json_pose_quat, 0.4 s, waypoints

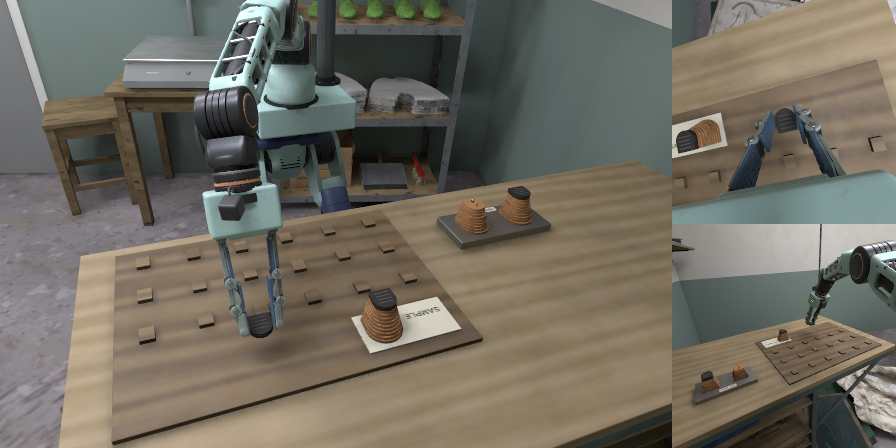R 783 -249 911, 43 1 -90, 1 -100 0, 35. Base. Camera 1287 -323 1407, -78 29 -56, 33 94 2
{"arm": {"position": [0.783, -0.249, 0.911], "rotation": [0.003, -0.976, -0.004, -0.219], "gripper": 0.035}, "base": [0.000, 0.000, 0.000]}

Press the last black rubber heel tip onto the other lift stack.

{"arm": {"position": [0.752, -0.172, 0.943], "rotation": [0.002, -0.976, -0.004, -0.217], "gripper": 0.029}}
